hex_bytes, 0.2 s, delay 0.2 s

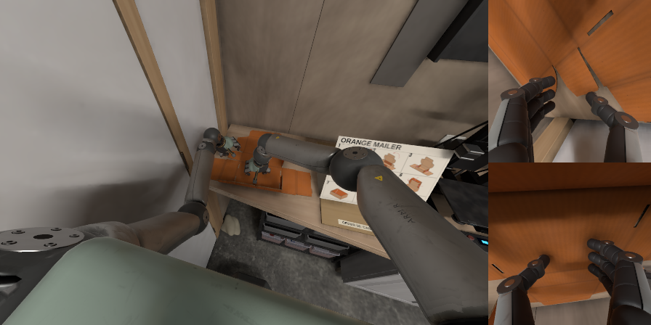R 66 692 524, -4 93 35, -98 -9 15, 61, tips 0 -41 145, 23 35 146, 0 37 146, -23 37 146. L -71 667 657, 29 83 47, -75 50 -44, 49, tips 0 35 145, 23 -31 147, 0 -31 147, -23 -31 147. Base. Camera 717, 0 76 64, 100 0 0

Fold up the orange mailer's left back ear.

801804800800800800A2A8008168018008117FE8008008008008008007FA8037FF7F08077F6C598007EE7F5800800800800800800800800800800800800
